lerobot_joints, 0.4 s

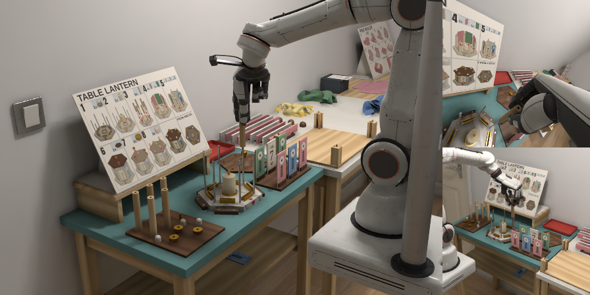R joints -4 -11 121 -56 60 59, 542 -65 245, 4 -1 -100, 64 -76 3, 6, tips 22 52 176, 34 82 178, 8 76 178, -14 57 87, -28 54 80. Torso joints 479. Base. Camera -338 1160 720, 58 -73 -35, -79 -61 -3
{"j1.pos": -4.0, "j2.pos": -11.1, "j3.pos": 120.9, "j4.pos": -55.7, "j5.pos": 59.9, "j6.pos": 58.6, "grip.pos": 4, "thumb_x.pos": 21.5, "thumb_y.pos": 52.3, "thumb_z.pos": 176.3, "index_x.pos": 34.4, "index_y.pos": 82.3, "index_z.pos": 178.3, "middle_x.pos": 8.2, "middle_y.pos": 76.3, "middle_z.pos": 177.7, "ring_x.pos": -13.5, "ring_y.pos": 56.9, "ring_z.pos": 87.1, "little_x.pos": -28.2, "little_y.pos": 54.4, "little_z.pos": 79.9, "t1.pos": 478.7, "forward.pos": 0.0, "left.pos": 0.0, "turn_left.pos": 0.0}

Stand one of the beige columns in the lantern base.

{"j1.pos": -4.1, "j2.pos": -10.3, "j3.pos": 123.2, "j4.pos": -56.5, "j5.pos": 57.1, "j6.pos": 62.0, "grip.pos": 0, "thumb_x.pos": 22.3, "thumb_y.pos": 60.7, "thumb_z.pos": 174.0, "index_x.pos": 32.8, "index_y.pos": 76.0, "index_z.pos": 176.3, "middle_x.pos": 8.2, "middle_y.pos": 73.8, "middle_z.pos": 176.5, "ring_x.pos": -13.9, "ring_y.pos": 57.2, "ring_z.pos": 87.0, "little_x.pos": -27.8, "little_y.pos": 55.0, "little_z.pos": 79.6, "t1.pos": 478.6, "forward.pos": 0.0, "left.pos": 0.0, "turn_left.pos": 0.0}
